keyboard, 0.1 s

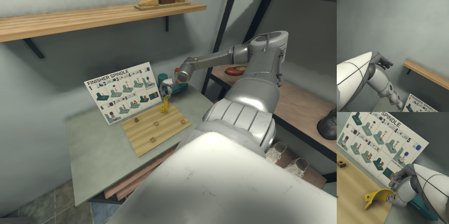R -16 549 600, -7 100 -6, -71 0 71, 24, tips 15 31 134, 25 71 135, 7 71 135, -11 43 71. L -424 114 110, 8 43 90, 95 23 -20, 104, tips 9 10 133, 25 -112 135, 6 -113 135, -11 -113 131. Base. Head -53 50. Camera 675, 0 77 64, 100 0 0

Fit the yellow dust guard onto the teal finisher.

R> x9 thumb 0 2 0 index 0 -2 0 middle 0 -1 0
